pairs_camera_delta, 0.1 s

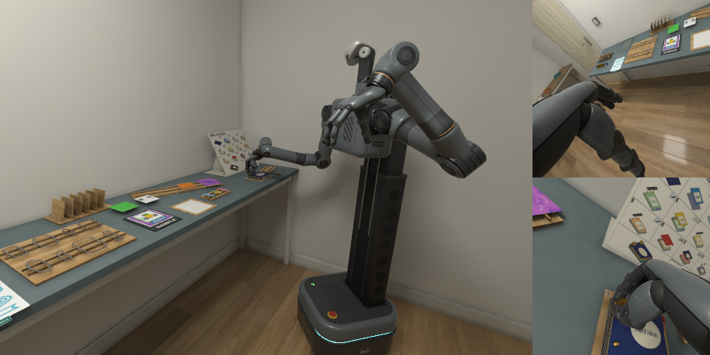R -95 -24 1655, -3 97 25, -71 -19 67, 8, tips 18 35 122, 24 57 123, 6 64 123, -13 42 57. L 213 -100 688, -3 96 27, 97 -4 25, 96, tips 17 13 122, 29 -106 123, 6 -107 125, -18 -107 121. Base. Camera 1257, 3 -96 -27

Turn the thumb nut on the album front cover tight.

R: position x=+0 y=+1 z=+2 rotation rx=+0.0 ry=+23.8 rz=+5.9 grip=-8 thumb thumb_x=+3 thumb_y=+23 thumb_z=-9 index index_x=-1 index_y=-8 index_z=-3 middle middle_x=+0 middle_y=-12 middle_z=-5 ring ring_x=+0 ring_y=+0 ring_z=+0 | L: position x=+0 y=-1 z=+1 | base forward=+0 left=+0 turn_left=+0.0
